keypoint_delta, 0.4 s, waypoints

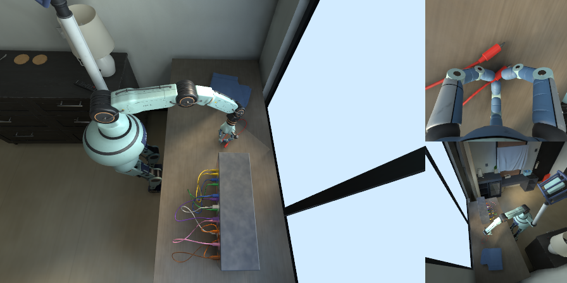R 121 1204 605, -28 88 -39, -96 -24 13, 13, tips 0 -11 132, 16 10 132, -11 7 132. Base. Camera 1208, 4 89 45, 100 -5 0

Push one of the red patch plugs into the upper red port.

R499495500488497503513503499t500506496i494495498m509495495 B500500500
